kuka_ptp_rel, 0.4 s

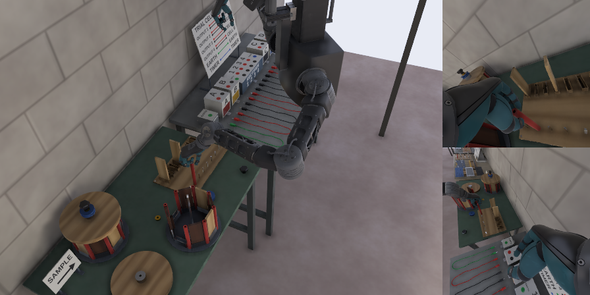R joints 75 100 -27 130 129 -102 48, 252 -320 496, -38 28 -88, 92 6 -38, 13, tips 15 27 125, 15 66 126, 6 43 74, -10 40 66. L joints 68 51 -82 109 45 -61 54, 567 166 150, 0 0 -100, -98 21 0, 20, tips 15 -29 124, 22 -65 125, 5 -65 124, -10 -40 66. Torso joints 386. Base. Camera 670 1364 1434, -14 -69 -71, -97 25 -6

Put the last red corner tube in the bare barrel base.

L: GRIP(0.0)
L: SET_thumb({thumb_x 1.0, thumb_y -8.3, thumb_z -1.4})
L: SET_index({index_x 0.1, index_y 4.1, index_z -1.7})
L: SET_middle({middle_x -0.9, middle_y 4.1, middle_z -1.5})
